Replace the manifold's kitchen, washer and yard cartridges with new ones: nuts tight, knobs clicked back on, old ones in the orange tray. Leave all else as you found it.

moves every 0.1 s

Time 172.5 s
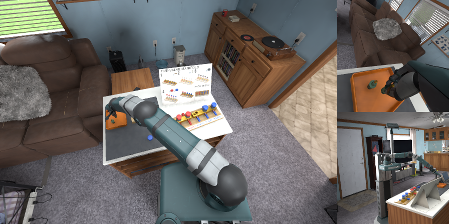C556 R401706384500600500425500567004t516537624i524555625m506557625e480606319 E500556

hold
hold
R495508504
R489516508
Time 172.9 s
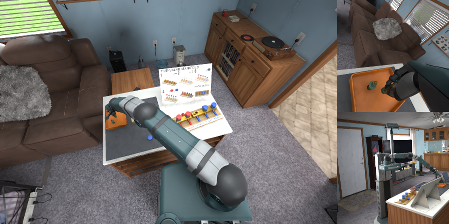C556 R399708385500600500425500567004t516537624i524555625m506557625e479608319 E500556

R485522510t501509498
R485523510t501509497
R491520506t501510496i499495498m500496498
R497514502t500508498i499496499m500496499
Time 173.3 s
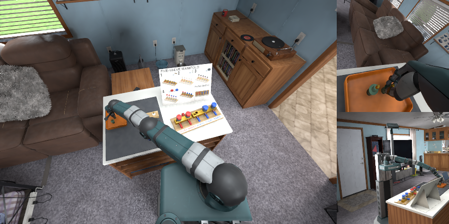C556 R395717388500600499425501566003t516538624i524555625m506557625e481633317 E500556

R499507501t500502500i500499500m500499500
Rt500498501i500501500m500501500
R499502500501499500500t500496500i500503500m500503500
Rt500495500i500505500m500505500
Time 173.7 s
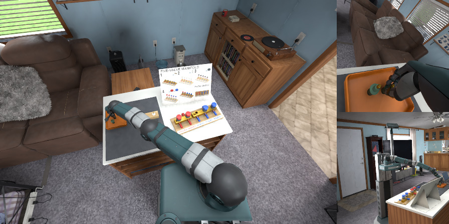C556 R395718388500600500425500566008t516535625i524557625m506559625e481636317 E500556

R500502501500500500500t500491500i500512500m500510500
Rt500493500i500512500
R500501501i499508500m501507500
Ri499501500m501501500
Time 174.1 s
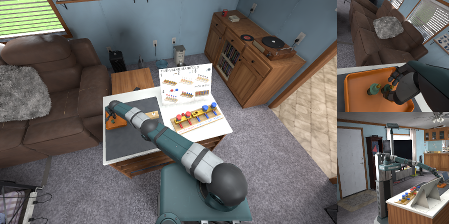C556 R395718388500600500425500566026t516527624i524569625m506569625e481636317 E500556

R499501500i500498500m501499500
Rt499500500m500498500
hold
hold
hold
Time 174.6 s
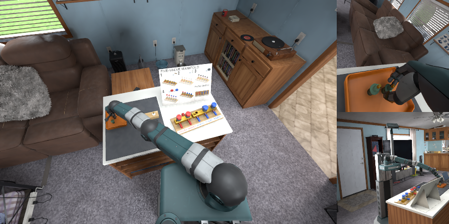C556 R395718388500600500425500566024t515527624i524566625m506567625e481636317 E500556

R499489501t500499500i500501500m500501500
R501477501t500498500i500502500m500502500
R511471501500501500500
R524473500500503500500t500498500i500502500m500502500
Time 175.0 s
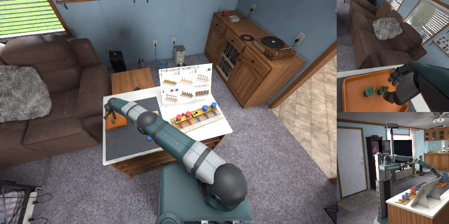C556 R396710388500600500425500566027t515526624i524568625m506568625e480620319 E500556

R539481501500504500500
R550492501499505499500t500498500i500502500m500502500
R555499500499506499500m500501500
R556501500499507499500t500498500i500502500m500501500
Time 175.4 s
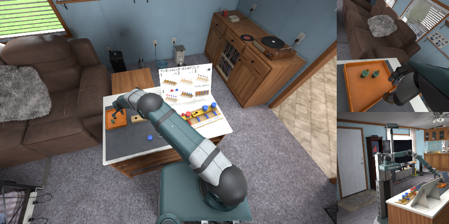C556 R415704388499600501430499572031t515524624i524570625m506570625e485596322 E500556

R556501500499507499500m500501500
R556501501499507499500t501498500m500502500
R556501502500507499500i500501500
R555500502500507499500
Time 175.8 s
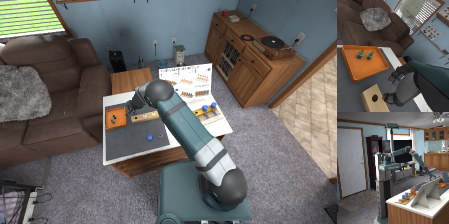C556 R438704388499600500438499579034t515522624i524571625m506572625e494584325 E500556

R547500502499507499500t500499500
R537501501499506499500
R523503501
hold
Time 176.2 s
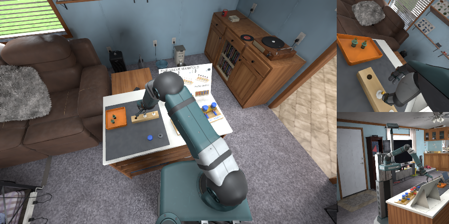C556 R454704389500600500445500583036t515521624i524572625m506572625e500579326 E500556

R503503501500500500500
hold
R501502501
hold
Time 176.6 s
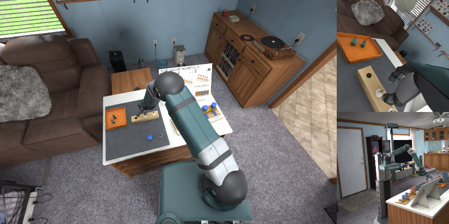C556 R454704389500600500445500583036t515521624i524572625m506572625e500579327 E500556

hold
R500512500500500500500
R500523500t500501500i500499500m500499500
R500524500t500505499i499497499m500497499
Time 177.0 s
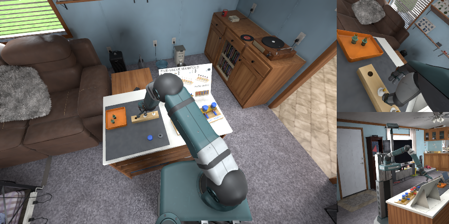C556 R454709389500600500445500583036t515521624i524572625m506572625e499582328 E500556

R500518500t500505500i500495500m500495500
R500512500i500498500m500499500
R500509500t500502500i500497500m500497500
R500507500t500504500i500496500m500496500
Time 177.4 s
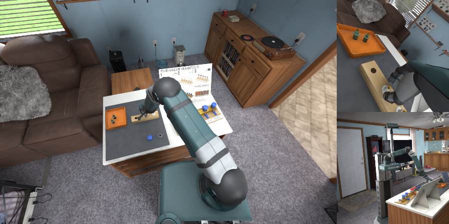C556 R454714389500600500445500583027t515526624i524568625m506569625e498587330 E500556

R500506500t500503500i500498500m500498500
R500507500t500503500i500497500m500496500
R500509500i500499500m500498500
R500507500t500506498i499497499m500496499
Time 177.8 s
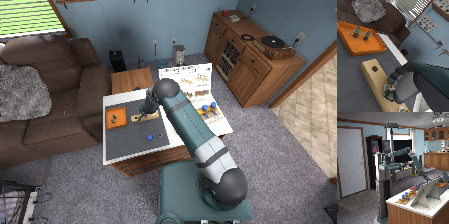C556 R454717389500600500445500583020t516529624i524564625m506564625e498589330 E500556

R500504500t500504500i500496500m500495500
hold
Ri500497501m500496501
Rt499503500i500496500m500495500
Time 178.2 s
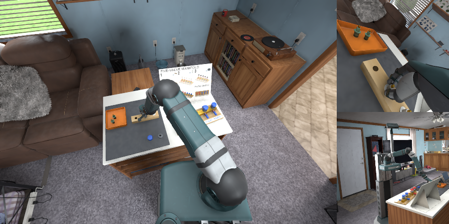C556 R454718389500600500445500583012t516533624i524561625m506559625e498590330 E500556

Rt499504500i500495500m500495500
R501500500i500494500m500495500
R501493500t500499500i500495500m500500499
R501485500i500494500m500500499
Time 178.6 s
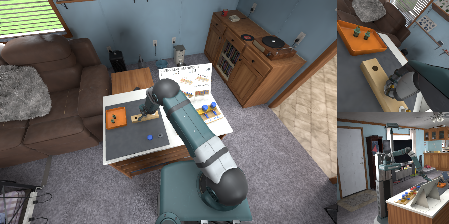C556 R454717389500600500445500583007t515534625i524555626m507557626e498589330 E500556

R500479500t500505498i500499499m500496498
R501476499t501511497i499498498m500494498
R504468499500501500500t501512497
R511464498
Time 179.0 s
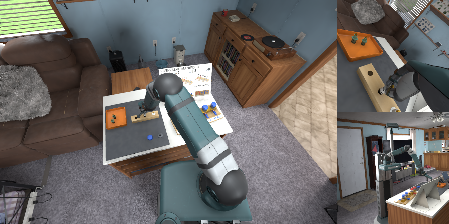C556 R455706389500600500445500584005t515535624i524554625m507556625e500580327 E500556

R527472494500504500500i499497499m499494498
R541484490499506500500i499496498
R549492489499507500500t500510497i499495499m499493497
R551495489500507500500t501512496i499495498m499492496
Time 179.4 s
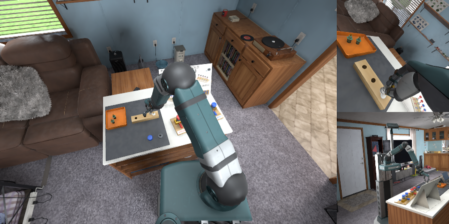C556 R470696385500600500452500588004t516536624i524554625m506556626e508568325 E500556

R551496489500508500500
R552497490499509499500
R553497493499510499500
R553498496500510500500
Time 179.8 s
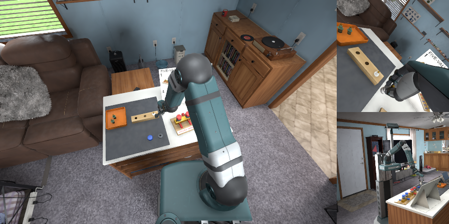C556 R491694381500600500463500593003t516536624i524554625m506556626e518561324 E500556

R554498498500511500500
R555498502500511499500t500511497i499496499
R555499506500512499500
R555500509499512500500
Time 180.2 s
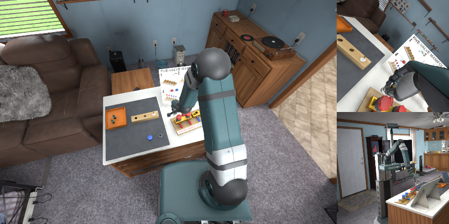C556 R514693381500600500479500598004t516536624i524554625m506556626e530559325 E500556

R553500512500512500500
R553500515500512499500
R553501517500512499500
R552501518500511499500
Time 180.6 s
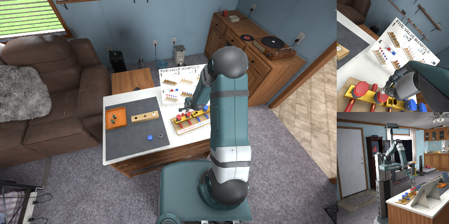C556 R535693387500600500497500600004t516536624i524554625m506556626e541559327 E500556

R550503517500511499500
R546506515500510500500t499511496
R532514510500506500500
R515520505
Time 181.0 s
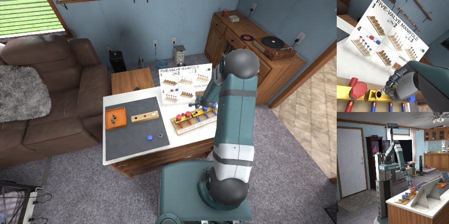C556 R552696393499600499510501599003t516537624i524554625m506556626e550563330 E500556

R504516501
R502508500t498507498i499498499m500494497
R502503500501500500500
hold
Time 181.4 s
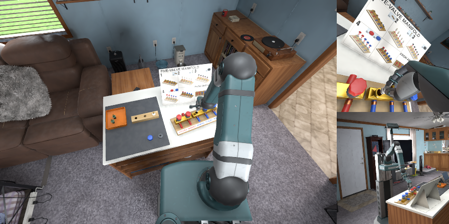C556 R554700394500600500511500599004t515536624i524554625m506556626e551566332 E500556

hold
hold
hold
R499508501500496497500
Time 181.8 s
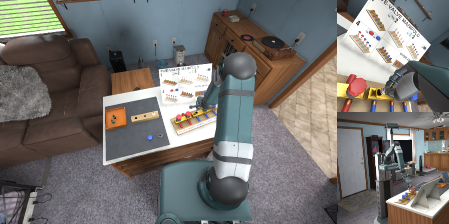C556 R554700394501600500510500599004t515536624i523554625m506556626e551566332 E500556

R498514502500493495500t499509497m500493497
R499514502500494496500
R499511500500497498500t499510497
R500508500i500497499
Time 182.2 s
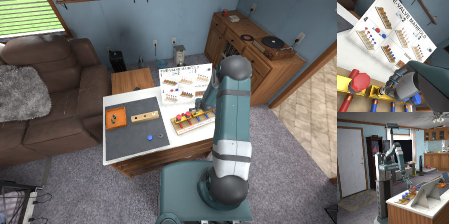C556 R553705394505600500503499600004t515536624i523554625m506556626e550571335 E500556

R500508500m499492496
R500510500
R500512500
R500513500t499510497
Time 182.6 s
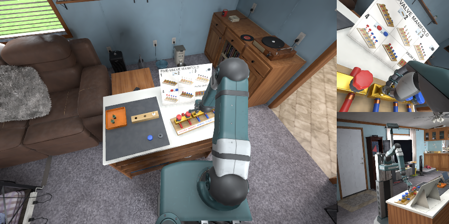C556 R553709394505600500503500600004t515536624i524554625m506556625e551574337 E500556

R500514500t499508497i499498499m500494497
R500509500t500503499i500499500m500498499
Rt500499500i500501500m500501500
Rt500497500i500504500m500503500
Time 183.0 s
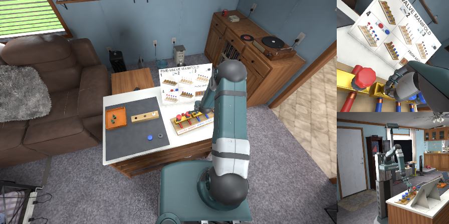C556 R553712394505600500503499600006t515535624i524554625m506557626e551577338 E500556

R501502500t500495500i500506500m500505500
Rt500489500i501513500m500512500
Rt500493500i500511500m500510500
Ri500507500m500506500
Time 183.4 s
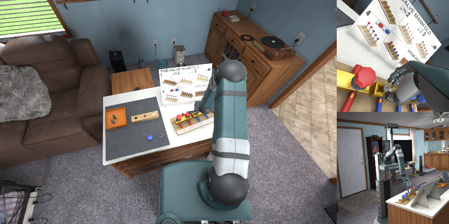C556 R554712394506600500503499600026t515526624i524566625m506568626e551577338 E500556

Rm500501500
R499501500
hold
hold
hold
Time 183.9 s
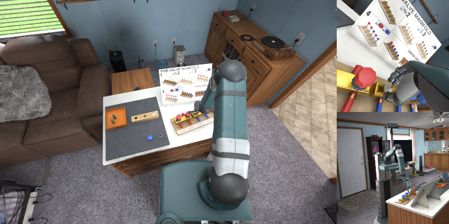C556 R553712394505600500503499600027t515526624i524567625m506568626e551577338 E500556

R501490499500502501500
R499478498500504503500
R489474492500503504500
R478478484500500504500
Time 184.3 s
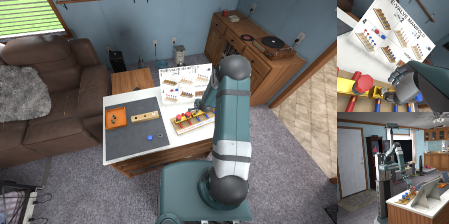C556 R550703392501600501507499600027t515526624i524567625m506568626e550570335 E500556

R467487478499496502500
R460496475499492501500
R455500473500490500500
R455501472500489500500
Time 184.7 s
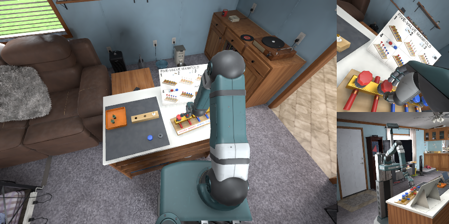C556 R534701381500600501495499600027t515526624i524567625m506568626e541564331 E500556

R455501472500489500500
R454501472499489501500
R453500472499488501500
R453500472500487500500
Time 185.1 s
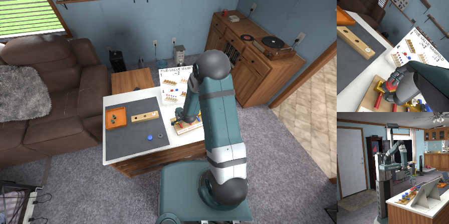C556 R515700369500600500478500597027t515526624i524567625m506568626e530562328 E500556

R452501471500487500500
R453501472500487501500t500499500i500502501m501501500
R456503473499487500500
R460506476499488500500t500496500i499504500m500504500
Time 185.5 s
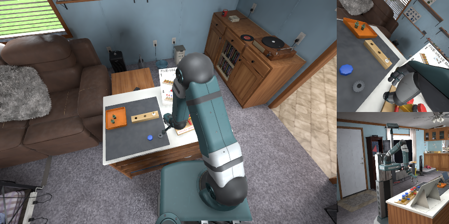C556 R497701358501600500459500591029t515525624i524569626m507569626e518561324 E500556

R469509481500491501500m500503500
R478511487500494501500t500495500i500504500m500505500
R485512491500496501500i500503500
R489512493500497500500t500495500i500505500m500505500
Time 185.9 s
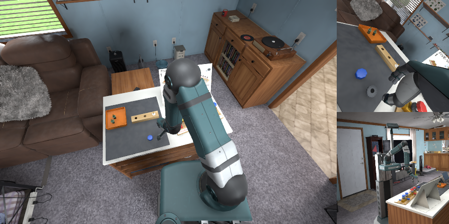C556 R489705353500600500452500588038t515520624i524573625m507574626e510565323 E500556

R491512495500498500500
R492512496500498500500t500495500i500505500m500504500
R493512496500498500500t500496500m500503500
R494511495500498500500
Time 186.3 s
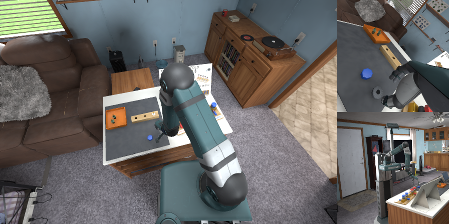C556 R486710351500600500449500586048t515515624i524579625m507579626e506570325 E500556

R496508497
R498505499
R500503500
hold
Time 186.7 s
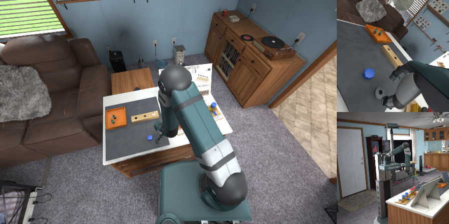C556 R485711351500600500448500586049t515515624i524579625m507579626e505572325 E500556

hold
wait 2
R500514500
R501526500t501502500m500499500
R501529500t501506500i500498500m500497499
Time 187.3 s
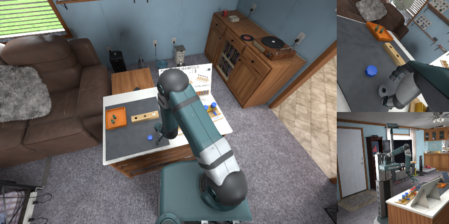C556 R485718350500600500448500586048t515515624i524579625m507579626e504577328 E500556

R500525500t500502500i500497500m500497500
R500520500t500504500i500498500m500498500
R500515500t500504500i500496500m500496500
R500509500i500495500m500495500
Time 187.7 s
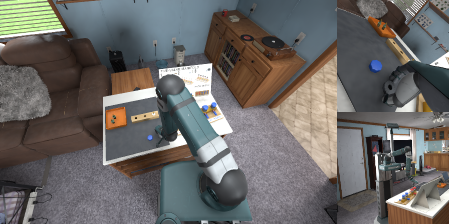C556 R485726351500600500448500586039t515520624i524575625m507575625e502585331 E500556

Rt500504500i500495500m500495500
R500502500t500504500i500495500m500495500
Ri500495500m500495500
Rt500501500i500499500m500499500
Rt500505499i500499499m500498499
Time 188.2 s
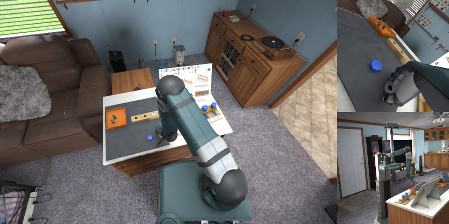C556 R485726351500600500448500586033t515521625i524569626m507570626e501586331 E500556

R500500500m500499499
R500491500t500507499i500498500m500497499
R501480500
R505467502500502500500
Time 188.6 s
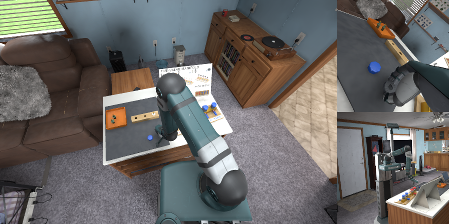C556 R485721351500600500448500586032t515523624i524570625m507571625e503582329 E500556

R510458506500503500500
R517458511500505500500
R525463515500508500500
R534475521500511500500
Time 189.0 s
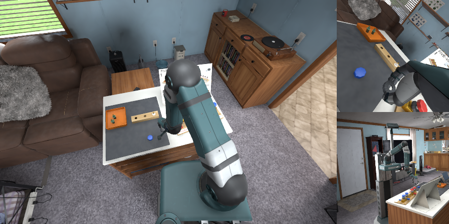C556 R492704355500600500455500589032t515523624i524570626m507571625e512565324 E500556

R540488526500512500500
R544497528500513499500
R546501528499513499500
R546503528500513500500
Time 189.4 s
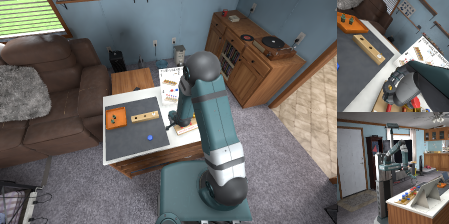C556 R509701366500600500472500596032t515523624i524570626m507571625e524562327 E500556

R547503528500513500500
R547503529500512500500
R547503529500512499500
R547502528501511499500
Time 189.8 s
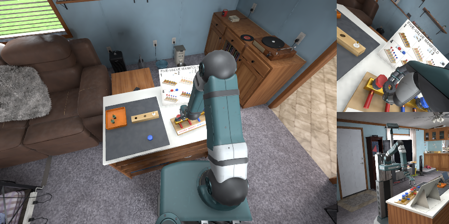C556 R528702378500600499491501600032t515523624i524570626m507571625e536564331 E500556

R547502527501511500500
R546503526500510500500
R544503526500509499500
R537502522500507499500
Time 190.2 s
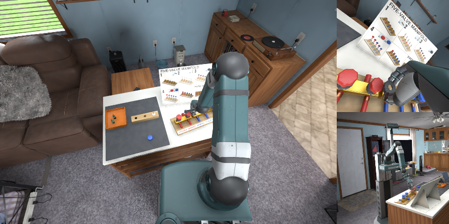C556 R546702389500600499506501600032t515523624i524570626m507571625e547567333 E500556

R528501516501506500500
R516502509
R506503503
R501503500
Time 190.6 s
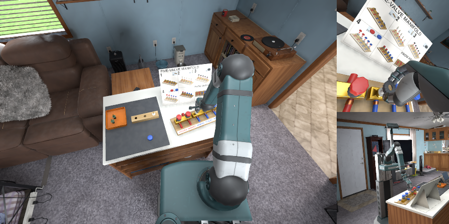C556 R553703394500600500511500599032t515523624i524570626m507571625e551569334 E500556

hold
R501502499
hold
hold
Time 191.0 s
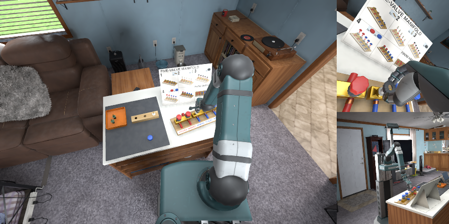C556 R553703394500600500511500599032t515523624i524570626m507571625e551569334 E500556

hold
R500508501500502501500
R501515502501503502500
R501516502501503502500
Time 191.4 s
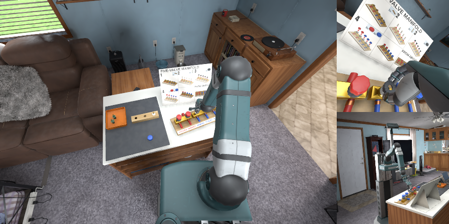C556 R554707394498600501514499599032t515523624i524570626m507571625e551572335 E500556

R500514500
R500511500
R500509500
R501510500
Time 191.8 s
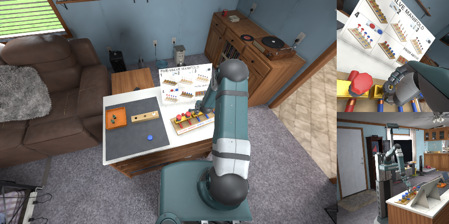C556 R554711394497600501514499599032t515523624i524570626m507571625e551575338 E500556

R501511500500501500500
R501507500
R500503500t501505499i499497499
R501502500
hold
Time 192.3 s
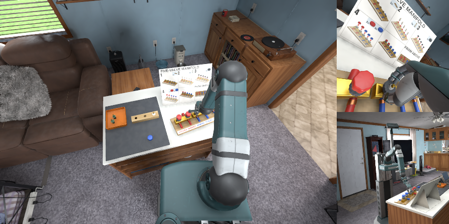C556 R554713394497600501515499599032t516523624i524570625m507570625e552578339 E500556

Rt500504500i500498500m500498500
Rt500502500i500499500m500499500
Rt500499500i500501500m500501500
Rt500497500i500503500m500504500
Rt500496500i500505500m500505500
R500501500500500500500
hold
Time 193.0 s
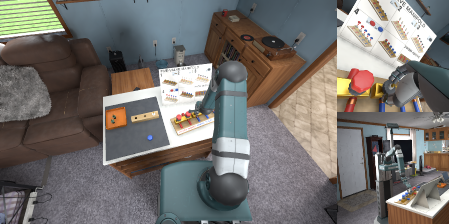C556 R554713394497600501515499599041t516519625i524574625m507575626e552578339 E500556

Rt499499500
R497501499500499500500
R484502493499494498500
R474503489499491497500
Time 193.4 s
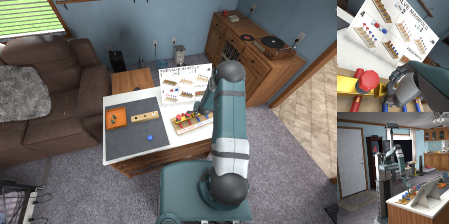C556 R550713393499600500510500600044t515518625i524575625m507579626e550578339 E500556

R490503492499495498500
R515502496500502499500m500496499
R529501497500506500500m499494499
R532502496499507501500m498491498
